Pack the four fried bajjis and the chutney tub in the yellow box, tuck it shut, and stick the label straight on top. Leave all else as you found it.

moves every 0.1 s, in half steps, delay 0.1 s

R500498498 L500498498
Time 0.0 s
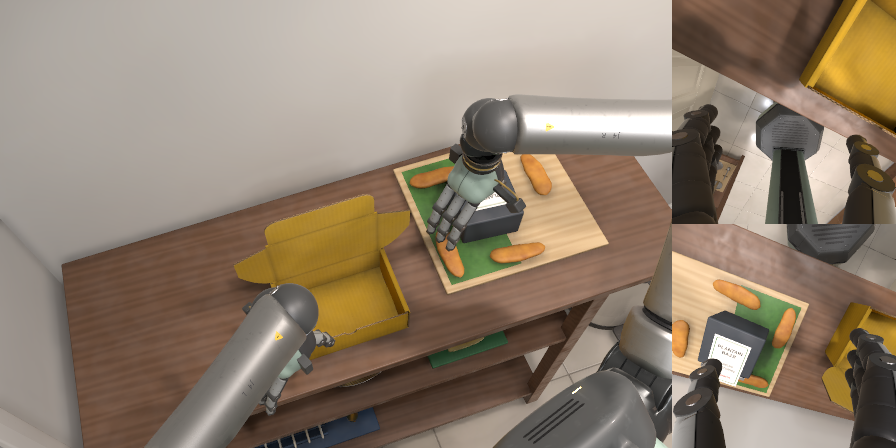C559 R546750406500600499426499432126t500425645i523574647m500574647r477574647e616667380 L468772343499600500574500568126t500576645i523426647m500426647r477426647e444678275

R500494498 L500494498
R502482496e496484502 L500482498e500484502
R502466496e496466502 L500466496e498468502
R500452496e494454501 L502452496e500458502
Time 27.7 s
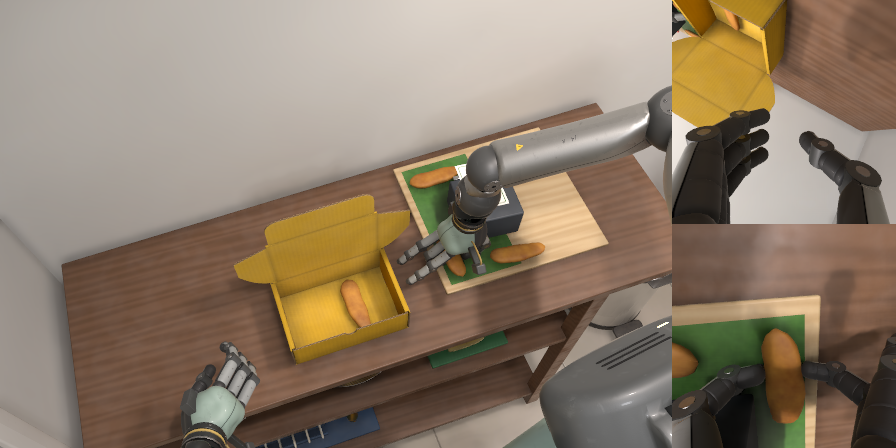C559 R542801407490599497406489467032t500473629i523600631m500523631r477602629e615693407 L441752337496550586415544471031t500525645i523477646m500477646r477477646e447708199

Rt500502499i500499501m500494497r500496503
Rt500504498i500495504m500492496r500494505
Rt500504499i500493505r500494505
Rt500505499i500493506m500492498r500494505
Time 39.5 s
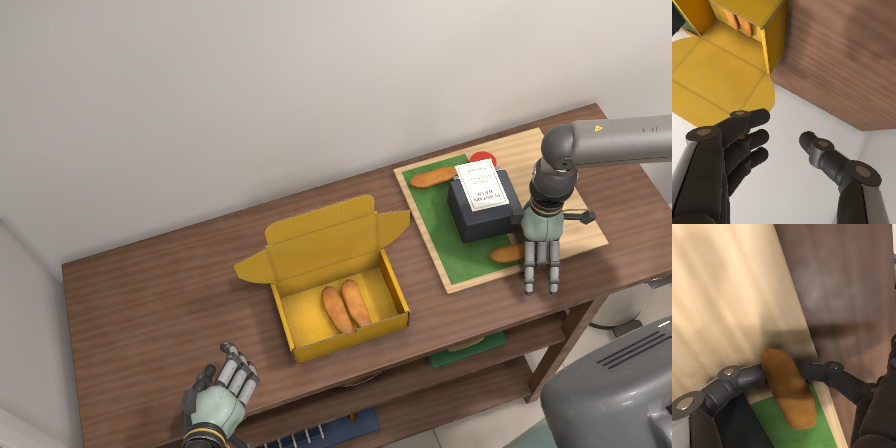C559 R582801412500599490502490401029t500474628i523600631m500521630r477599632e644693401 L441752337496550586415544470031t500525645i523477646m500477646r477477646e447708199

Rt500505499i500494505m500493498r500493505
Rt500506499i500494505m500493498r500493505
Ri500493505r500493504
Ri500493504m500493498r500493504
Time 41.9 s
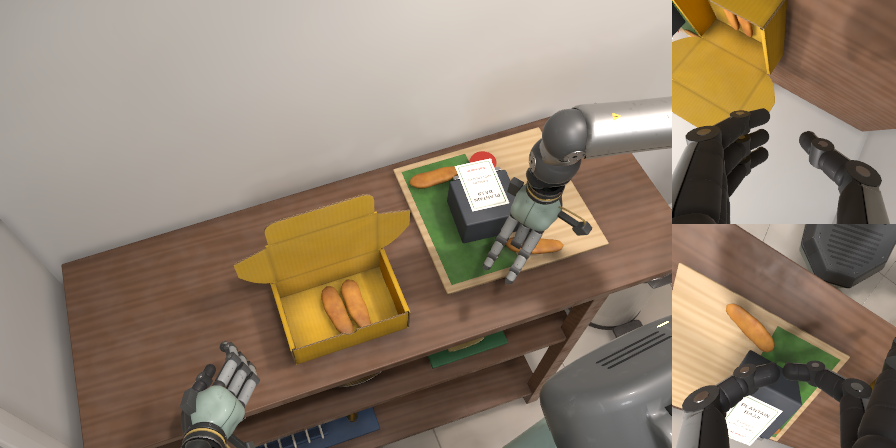C559 R574771404500600499439499421001t500487629i523603629m500506631r477602630e643678398 L441752337496550586415544470031t500525645i523477646m500477646r477477646e447708199

R511504507500484500500t500494500m500511500
R520508516502470500500t500490500m500514500
R528512526502456502500t500488501m500513500
R535514529500446502500t500488501m500513500
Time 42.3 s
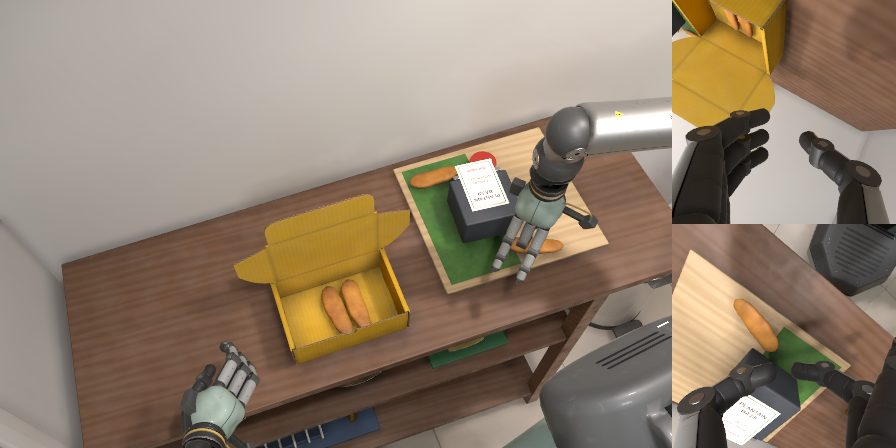C559 R576773407500600499453500412016t500482629i523603629m500516631r477602630e645679398 L441752337496550586415544471031t500525645i523477646m500477646r477477646e447708199

R535516531498444500500t500487501m500512500
R529514528498452500500t500488500m500511501e514504495
R522510520498462500500
R515506513500474500500t500495500
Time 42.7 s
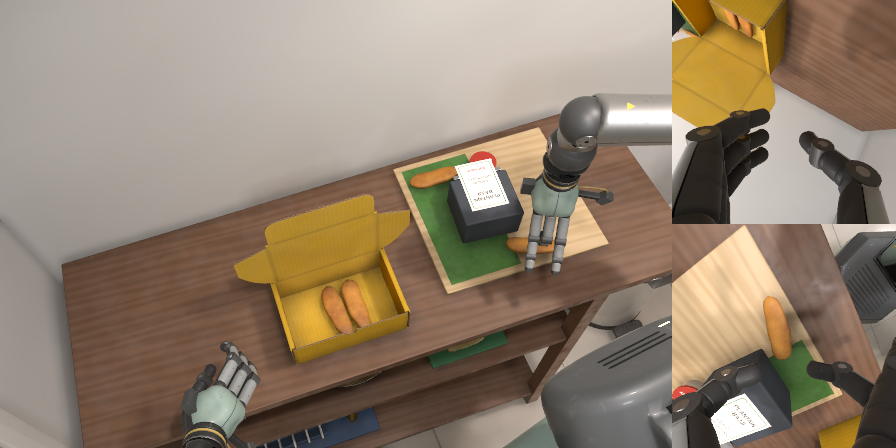C559 R583776413500600498489498401043t500469630i523603629m500530631r477602630e650682396 L441752337496550586415544470031t500525645i523477646m500477646r477477646e447708199

hold
hold
R502498500
hold
R500508498500498500500
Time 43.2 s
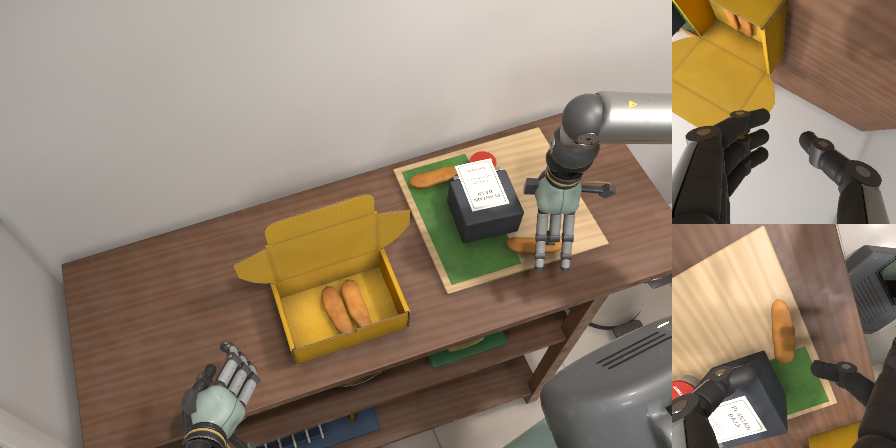C559 R584777414500600498497498400049t500465630i523603629m500532631r477602630e651682396 L441752337496550586415544471031t500525645i523477646m500477646r477477646e447708199

R496530498500494500500
R496554498500492502500
R498578498
R502586498500498500500
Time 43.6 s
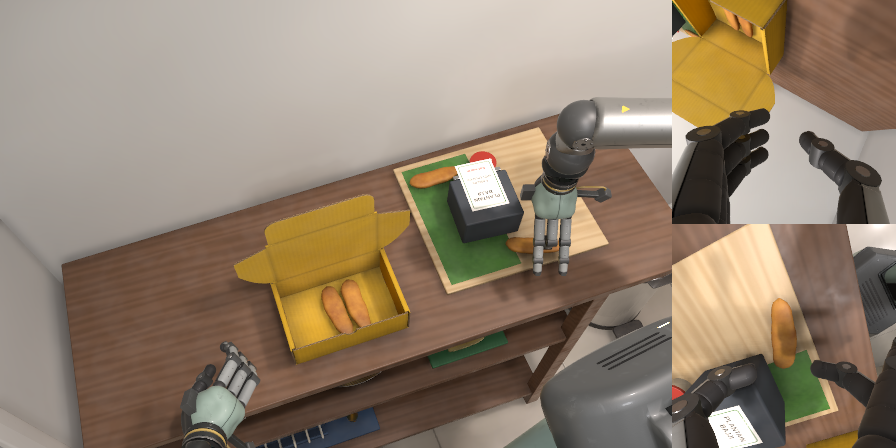C559 R583783414500600497500497400049t500465630i523603629m500532631r477602630e649685397 L441752337496550586415544470031t500525645i523477646m500477646r477477646e447708199

R504570498e483538514
R502550498e493534509
R502534500e496524504
R502524498e498520502
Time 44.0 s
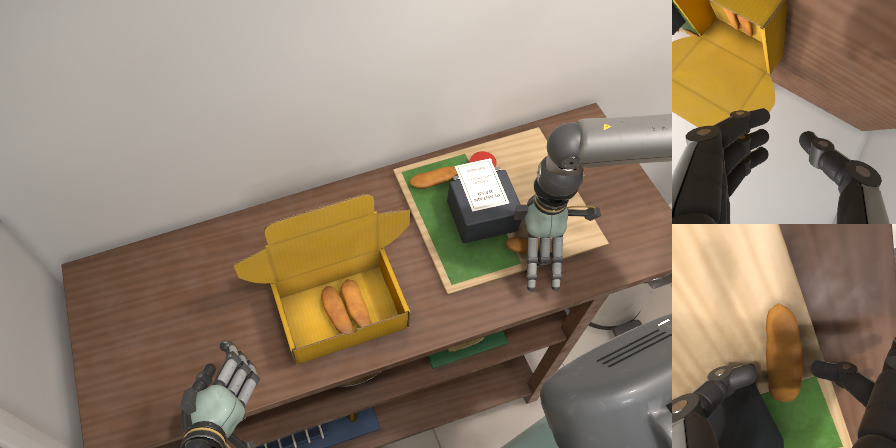C559 R583799414500600497501497400049t500465630i523603629m500532631r477602630e646692400 L441751337496550586415544471031t500525645i523477646m500477646r477477646e447708199

hold
hold
Rm500501501
Rt500500502
Rt500503500m500497500
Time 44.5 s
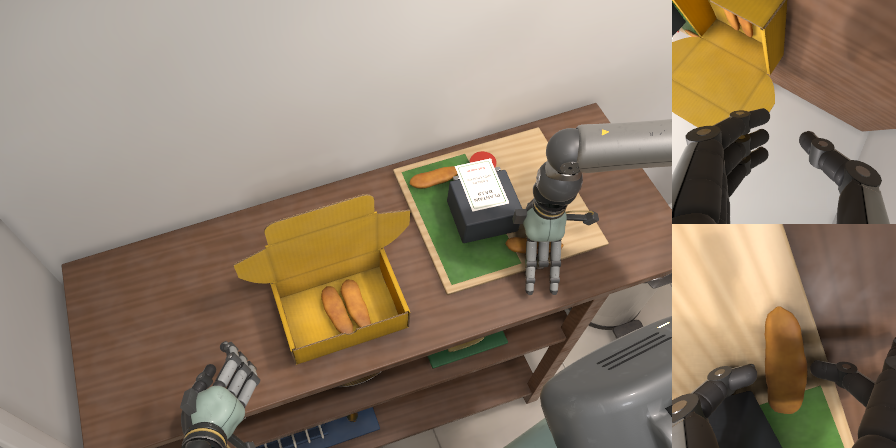C559 R583801414500600498501498400049t500466629i523603629m500532631r477602630e647695400 L441752337496550586415544471031t500525645i523477646m500477646r477477646e447708199

Rt500505500m500495500
Rm500495499
hold
Rt500505500m500495500
Rt500506500m500495500
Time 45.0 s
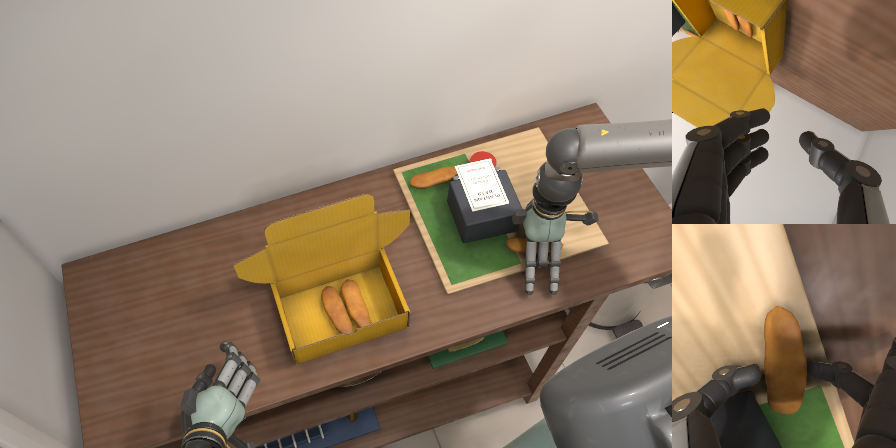C559 R583802414500600498501498400040t500470629i523603629m500528631r477602630e646695400 L441752337496550586415544470031t500525645i523477646m500477646r477477646e447709199

Rm500495500
Rm500495500
Rt500499500m500498499
Rt500501499i500498502m500496498r500498502
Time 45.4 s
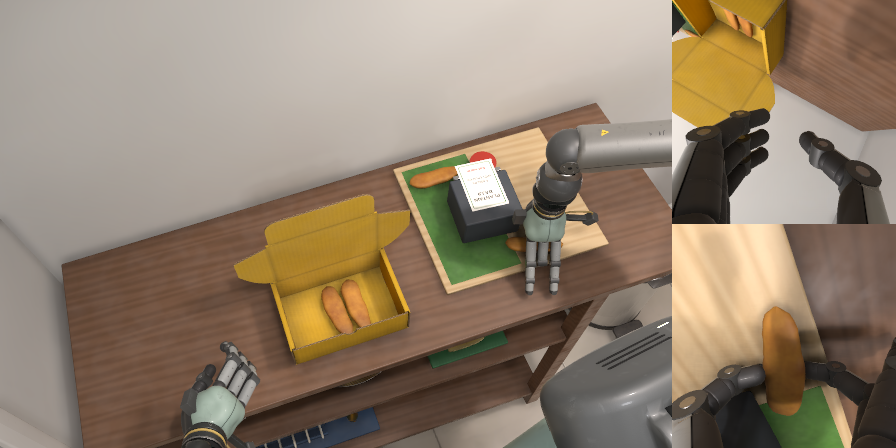C559 R583802414500600498501498400031t500474629i523603629m500523631r477602630e646695400 L441752337496550586415544471031t500525645i523477646m500477646r477477646e447709199

Rt500503499i500494505m500494497r500494505
Rt500503499i500492506r500492506
Rt500505499i500493506m500493498r500493506
Rt500506499i500494505r500494505
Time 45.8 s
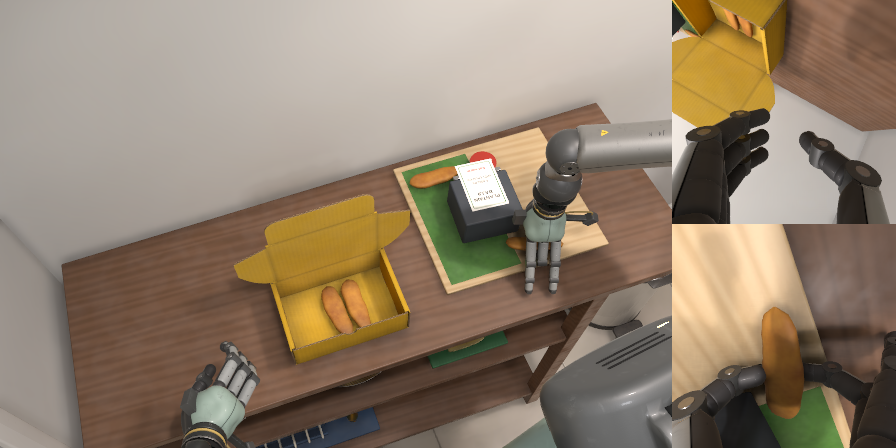C559 R583802414500600498501498400027t500474628i523596635m500519629r477596635e646695400 L441752337496550586415544471031t500525645i523477646m500477646r477477646e447709199

Ri500493505r500493504
Rt500506498i500494504
Rm500495499r500497502
Rt500503499i500500501m500497500r500502499
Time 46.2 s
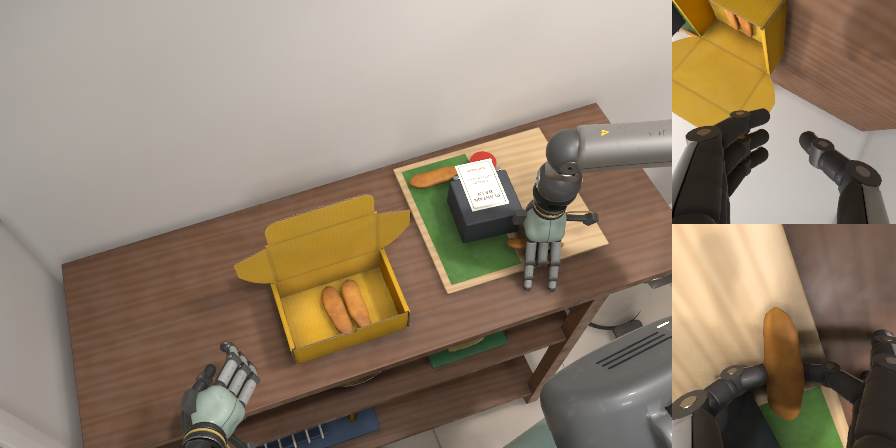C559 R583802414500600498501498400024t500477628i523589640m500518629r477586642e646695400 L441752337496550586415544471031t500525645i523477646m500477646r477477646e447709199

R502498500t500499500i500502499m500499500r500502499
Ri500502499m500500499r500505497
R500496500t500498500m500500499
Rt500498500m500501499
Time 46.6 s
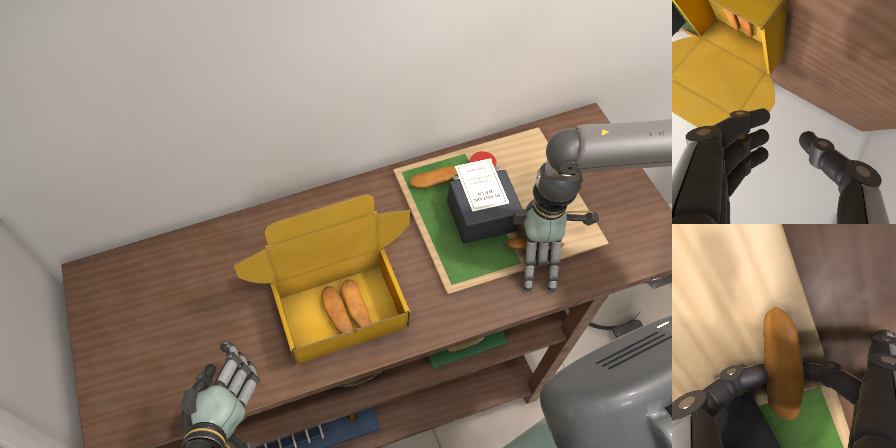C559 R583802414500600497501497400025t500476628i523591639m500519629r477588640e647695400 L441752337496550586415544470031t500525645i523477646m500477646r477477646e447709199

R500494500t500498500m500501500
R502494498496500500500t500496500m500504500
R502494498488500501500t500492502i500505496m500509501r500507495
R502496500484500499500t500491503i500508493m500512503r500509493
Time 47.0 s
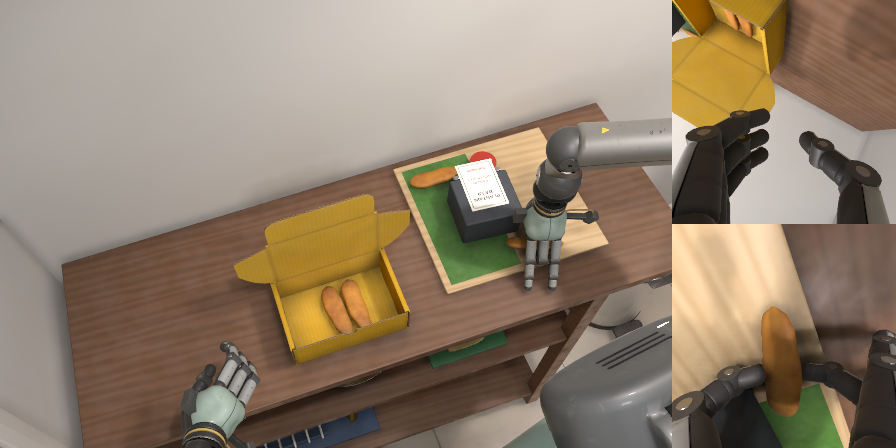C559 R583801414500600495501495400030t500473628i523591639m500521629r477590640e647694400 L441752337496550586415544471031t500525645i523477646m500477646r477477646e447709199

R502502500t500494502
R502506498496500500500m500506502r500508494
R502504498t500498501i500505496r500507494
Rt500498501
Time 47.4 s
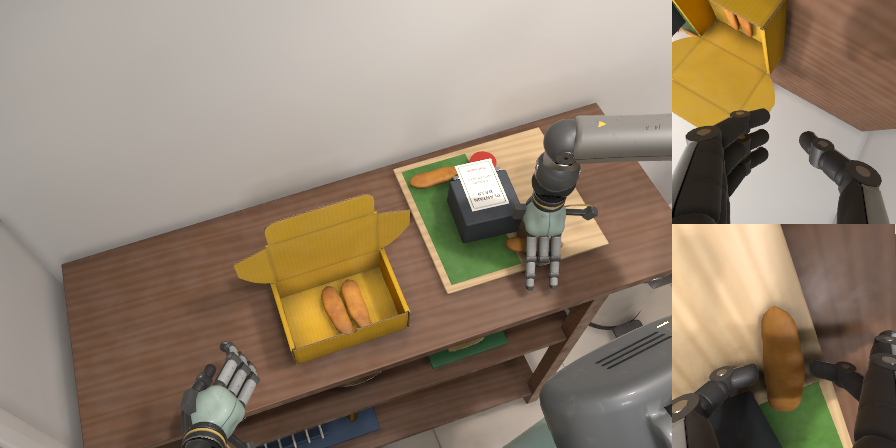C559 R583801414500599489501489401047t500467629i523594636m500532632r477598633e645695400 L441752337496550586415544471031t500525645i523477646m500477646r477477646e447708199

Rt500498501i500504497
Rt500497502i500504497r500502498
Rt500501500i500507494m500498499
Rt500504500m500495499
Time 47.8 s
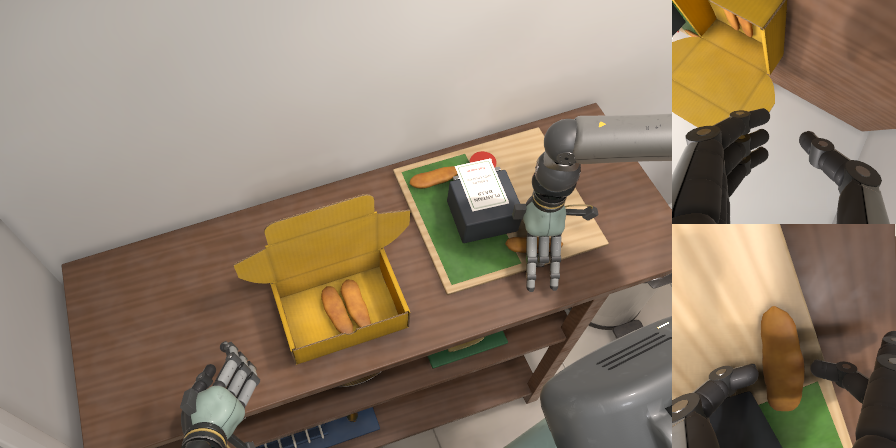C559 R583801414500599489501489401048t500467629i523598634m500533632r477602630e645695400 L441752337496550586415544471031t500525645i523477646m500477646r477477646e447708199

hold
hold
Rt500505500m500495499
Rt500506500m500495499
